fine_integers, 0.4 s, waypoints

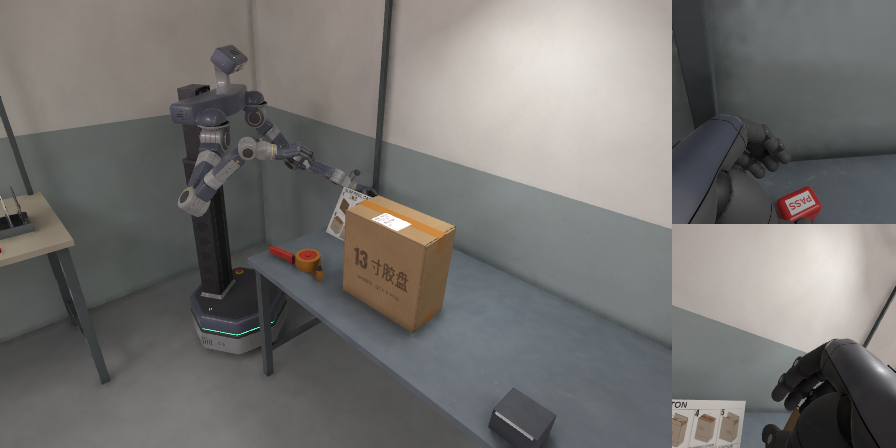R 489 -257 451, 53 41 -74, 74 20 65, 21, tips 15 28 124, 21 65 126, 4 64 125, -12 65 121, -28 67 109. L 715 182 104, 62 -33 -72, -47 -88 0, 53, tips 15 -13 125, 21 -81 125, 4 -82 125, -13 -82 122, -27 -83 109. Base. Camera 935 -1744 996, -19 87 -46, 97 22 2
48857,-25718,45074,15629,22507,10163,2134,1545,2820,12417,2125,6476,12557,421,6432,12531,-1236,6465,12149,-2773,6720,10917,71503,18170,10384,26691,-6608,10868,5341,1516,-1329,12458,2092,-8131,12538,386,-8208,12542,-1253,-8170,12172,-2747,-8334,10902,0,0,0

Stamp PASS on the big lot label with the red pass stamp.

48854,-25724,45076,15626,22509,10162,2165,1535,2848,12410,2128,6484,12558,340,6462,12540,-1238,6460,12101,-2791,6656,10916,72902,17159,7231,25991,-7246,11195,5330,1516,-1229,12458,2092,-8031,12538,383,-8156,12538,-1256,-8104,12171,-2755,-8301,10902,0,1,2
